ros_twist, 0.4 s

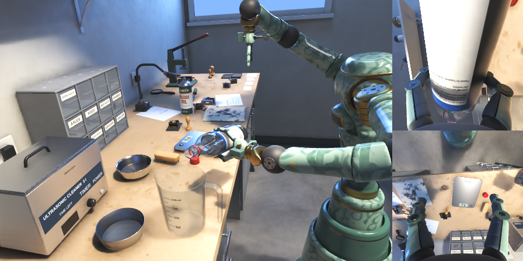R 402 -45 321, 0 0 -100, 0 100 0, 83, tips 0 -50 96, 0 49 97. L 461 297 172, 91 -43 0, 7 16 -98, 56, tips 0 34 96, 0 -33 97. Camera 312 976 519, 26 -88 -41, -96 -25 -7

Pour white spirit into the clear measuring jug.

right_twist: {linear: {x: 0.000, y: 0.000, z: 0.000}, angular: {x: 0.00, y: 0.00, z: 0.00}}
right_gripper: {position: 0.083}
right_thumb: {thumb_x: 0.000, thumb_y: 0.000, thumb_z: 0.000}
right_index: {index_x: 0.000, index_y: 0.000, index_z: 0.000}
left_twist: {linear: {x: 0.003, y: 0.000, z: 0.013}, angular: {x: -0.13, y: 0.07, z: 0.00}}
left_gripper: {position: 0.041}
left_thumb: {thumb_x: 0.000, thumb_y: 0.000, thumb_z: 0.000}
left_index: {index_x: 0.000, index_y: 0.003, index_z: -0.003}
